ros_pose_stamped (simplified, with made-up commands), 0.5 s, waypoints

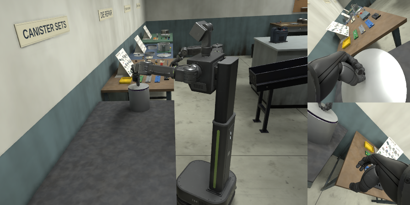R 524 -376 274, 0 0 -100, 97 25 0, 44, tips 13 11 104, 20 68 105, 5 67 105, -8 34 55, -18 33 50. L 661 13 228, -1 0 -100, -71 71 1, 7, tips 13 -26 104, 21 -45 106, 5 -46 105, -8 -36 47, -18 -35 43. Base. Camera -556 1473 908, 54 -74 -41, -82 -57 -5
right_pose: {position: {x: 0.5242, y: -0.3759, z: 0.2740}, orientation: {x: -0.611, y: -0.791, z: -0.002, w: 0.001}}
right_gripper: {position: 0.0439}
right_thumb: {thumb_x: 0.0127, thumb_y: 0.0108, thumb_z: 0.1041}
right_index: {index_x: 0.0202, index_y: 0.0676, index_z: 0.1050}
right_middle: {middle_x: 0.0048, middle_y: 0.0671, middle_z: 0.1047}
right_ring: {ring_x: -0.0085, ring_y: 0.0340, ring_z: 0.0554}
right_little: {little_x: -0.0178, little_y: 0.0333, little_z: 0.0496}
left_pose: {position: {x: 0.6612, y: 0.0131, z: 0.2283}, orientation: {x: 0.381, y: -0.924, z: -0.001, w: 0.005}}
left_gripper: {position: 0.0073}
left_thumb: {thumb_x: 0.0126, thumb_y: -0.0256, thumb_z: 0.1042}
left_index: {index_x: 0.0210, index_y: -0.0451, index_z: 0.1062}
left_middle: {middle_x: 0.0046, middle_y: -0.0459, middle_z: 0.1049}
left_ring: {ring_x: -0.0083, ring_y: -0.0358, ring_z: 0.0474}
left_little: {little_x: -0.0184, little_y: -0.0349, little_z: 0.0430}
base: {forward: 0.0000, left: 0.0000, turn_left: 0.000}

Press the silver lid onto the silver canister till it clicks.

right_pose: {position: {x: 0.5244, y: -0.3762, z: 0.2738}, orientation: {x: -0.611, y: -0.791, z: -0.001, w: 0.001}}
right_gripper: {position: 0.0431}
right_thumb: {thumb_x: 0.0128, thumb_y: 0.0108, thumb_z: 0.1040}
right_ring: {ring_x: -0.0085, ring_y: 0.0340, ring_z: 0.0548}
right_little: {little_x: -0.0175, little_y: 0.0333, little_z: 0.0496}
left_pose: {position: {x: 0.6649, y: 0.0090, z: 0.2211}, orientation: {x: 0.381, y: -0.924, z: 0.000, w: 0.003}}
left_gripper: {position: 0.0000}
left_thumb: {thumb_x: 0.0152, thumb_y: -0.0383, thumb_z: 0.1003}
left_index: {index_x: 0.0180, index_y: -0.0354, index_z: 0.1024}
left_middle: {middle_x: 0.0046, middle_y: -0.0428, middle_z: 0.1039}
left_ring: {ring_x: -0.0084, ring_y: -0.0350, ring_z: 0.0479}
left_little: {little_x: -0.0181, little_y: -0.0350, little_z: 0.0431}
base: {forward: 0.0000, left: -0.0006, turn_left: -0.001}
